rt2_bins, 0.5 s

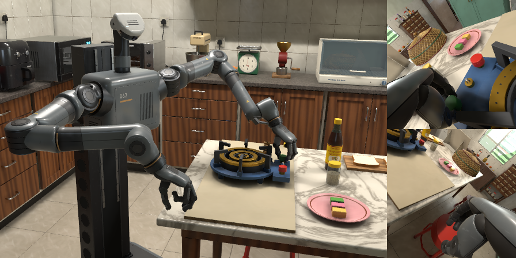R 561 -252 124, 0 0 -100, 71 70 0, 30, tips 17 23 123, 26 70 125, 6 70 124, -13 40 66. L 549 427 75, 2 0 -100, -100 4 -2, 20, tips 14 -26 123, 25 -64 124, 6 -61 122, -14 -43 56. Base. Camera 1269 -1043 681, -61 74 -29, 77 64 2

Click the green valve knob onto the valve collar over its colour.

0 128 128 128 128 128 128 173 128 128 128 128 128 128 128 128 128 128 128 128 128 129 141 128 128 128 241 128 127 127 128 128 128 128 128 128 128 128 128 128 128 128
